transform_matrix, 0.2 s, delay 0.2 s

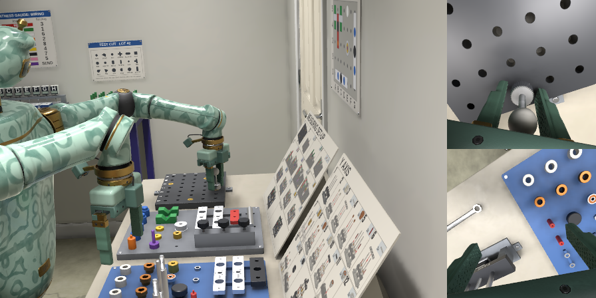R 447 -239 167, -1 0 -100, 17 99 0, 110. L 502 491 22, 1 1 -100, 46 89 1, 37. Base. Camera 785 -1147 599, -15 95 -27, 99 14 -6
right matrix: -0.985 0.172 -0.005 0.447 0.172 0.985 0.002 -0.239 0.006 0.001 -1.000 0.167; gripper: 0.110
left matrix: -0.888 0.459 0.005 0.502 0.459 0.888 0.006 0.491 -0.002 0.008 -1.000 0.022; gripper: 0.037
base: 0.000 0.000 0.000

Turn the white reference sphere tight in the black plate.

left matrix: -0.912 -0.411 0.005 0.502 -0.411 0.912 -0.004 0.491 -0.003 -0.005 -1.000 0.022
